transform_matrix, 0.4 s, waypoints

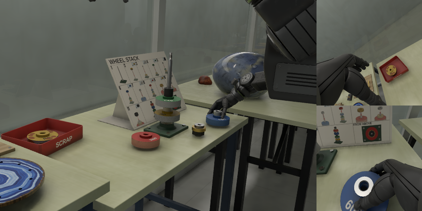R 308 -571 773, 22 63 -74, 79 -56 -24, 69, tips 14 0 105, 18 81 106, 3 83 105, -10 81 102, -24 80 90. L 565 -52 1226, 0 0 -100, -100 0 0, 81, tips 13 10 103, 18 -89 104, 3 -90 105, -11 -90 102, -24 -88 86. Base. Camera 114 876 1207, 29 -92 -27, -95 -31 5
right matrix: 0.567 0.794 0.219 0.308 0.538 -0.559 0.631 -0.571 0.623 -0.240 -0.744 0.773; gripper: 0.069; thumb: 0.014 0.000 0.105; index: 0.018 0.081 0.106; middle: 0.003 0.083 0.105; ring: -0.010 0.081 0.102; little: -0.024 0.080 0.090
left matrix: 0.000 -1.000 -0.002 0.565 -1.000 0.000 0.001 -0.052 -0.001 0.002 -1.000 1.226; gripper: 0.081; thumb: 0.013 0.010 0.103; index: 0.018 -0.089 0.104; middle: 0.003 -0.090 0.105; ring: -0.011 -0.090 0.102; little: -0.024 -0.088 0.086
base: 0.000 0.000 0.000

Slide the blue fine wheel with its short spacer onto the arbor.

right matrix: 0.569 0.793 0.218 0.308 0.537 -0.559 0.632 -0.572 0.623 -0.243 -0.743 0.777; gripper: 0.054; thumb: 0.014 0.032 0.103; index: 0.017 0.064 0.107; middle: 0.003 0.073 0.105; ring: -0.010 0.076 0.102; little: -0.024 0.079 0.090
left matrix: 0.000 -1.000 -0.002 0.566 -1.000 0.000 0.002 -0.053 -0.002 0.002 -1.000 1.225
